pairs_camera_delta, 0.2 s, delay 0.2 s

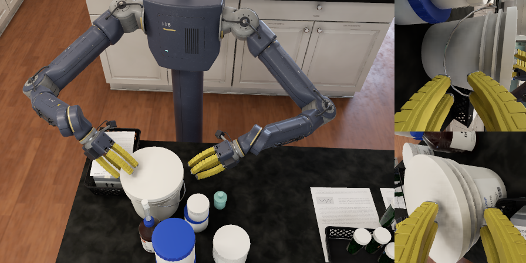R -229 128 1219, 65 68 35, -64 23 73, 61. L -12 135 1281, -88 45 12, -36 -47 -81, 22. Camera 1188, 0 -64 -77

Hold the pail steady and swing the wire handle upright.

R: position x=+5 y=+7 z=+4 rotation rx=+0.0 ry=+0.0 rz=+0.1 grip=-21 | L: position x=-4 y=+23 z=+24 rotation rx=+0.5 ry=-7.0 rz=+3.0 grip=-1
